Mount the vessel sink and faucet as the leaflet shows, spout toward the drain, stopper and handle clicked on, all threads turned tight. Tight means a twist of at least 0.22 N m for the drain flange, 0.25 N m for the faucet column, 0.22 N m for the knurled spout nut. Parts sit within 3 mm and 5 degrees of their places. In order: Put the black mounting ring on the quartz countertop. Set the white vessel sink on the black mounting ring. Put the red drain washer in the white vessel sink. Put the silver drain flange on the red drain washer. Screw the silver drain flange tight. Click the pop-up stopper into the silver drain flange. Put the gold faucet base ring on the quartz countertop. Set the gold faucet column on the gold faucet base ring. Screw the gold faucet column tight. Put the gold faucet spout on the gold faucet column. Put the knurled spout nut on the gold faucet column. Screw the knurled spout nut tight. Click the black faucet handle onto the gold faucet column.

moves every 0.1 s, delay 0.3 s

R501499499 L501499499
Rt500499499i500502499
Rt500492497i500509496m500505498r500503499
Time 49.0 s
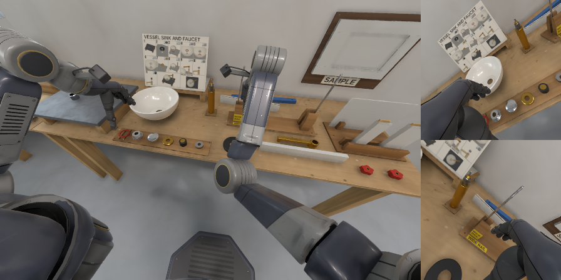C549 R536586371500600500513500599096t515488623i521606624m504606625r487607622l472604602e518589295 L428574345500600500487500401096t515512623i521394624m504394625r487393622l472396602e381571275

Rt500484491i500518489m500514492r500510495l499505497
Rt500480487i500521486m500518488r500517489l499510493
Rt498484487i500517487m500517487r500518487l498517486
Rt500491491i500509491m500512490r500511491l499513488
Rr500508493
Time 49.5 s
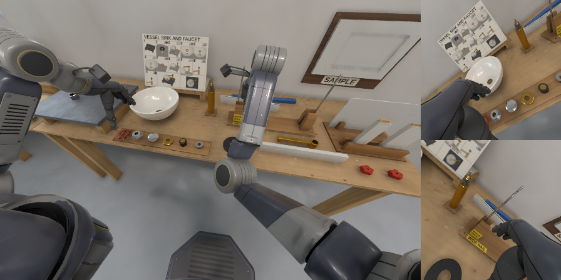C549 R536586371500600500513500599096t515480620i521613621m504612623r487610620l472605602e518589295 L428574345500600500487500401096t515512623i521394624m504394625r487393622l472396602e381571275

Rl499505494
Rt500499499r500503497l499504495
R501499499
R501496500502500501500
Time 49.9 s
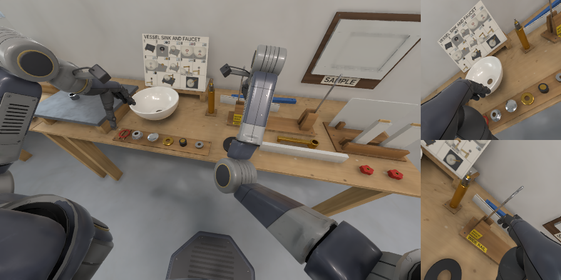C549 R536586371500600500513500599096t515464607i521629607m504630609r487628607l470621588e518589295 L428574345500600500487500401096t515512623i521394624m504394625r487393622l472396602e381571275

R501490502504500501500e506500504
R500483505505500501500e511499507
R500478507507501502500e514498509
R499474508508500503500e517497510
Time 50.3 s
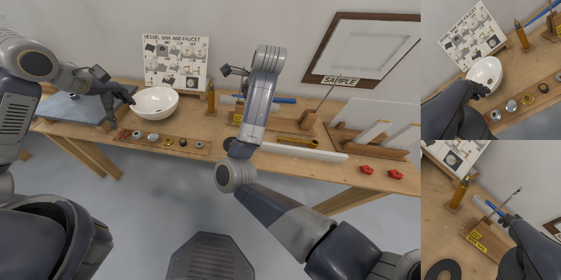C549 R536585372500600501513499599096t515464606i521630607m504631608r487631604l469624585e518589295 L428574345500600500487500401096t515512623i521394624m504394625r487393622l472396602e381571275

R498470507509500503500e522497512
R497468507510499502500e524497512
R496469506510498502500e527496512
R494472504509498502500e530495512
